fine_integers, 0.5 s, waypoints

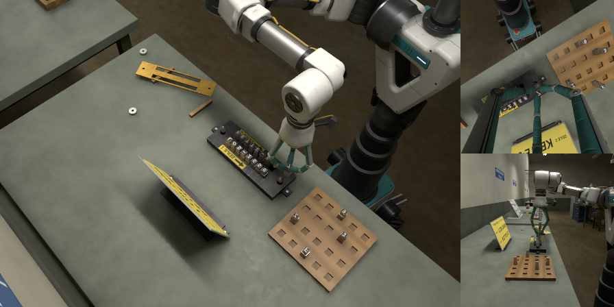R 440 13 121, 0 1 -100, 77 64 0, 12, tips 0 -10 199, 11 6 199, -12 7 200. Base. Camera 878 383 1090, -29 -43 -85, -83 56 0
44024,1285,12118,-13308,-28434,-93,1157,0,-1041,19900,1075,644,19913,-1174,690,19969,0,0,0

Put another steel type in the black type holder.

44210,-4824,9021,-13300,-28430,20,0,0,-527,19723,105,312,19611,-231,127,19623,-7,25,-2
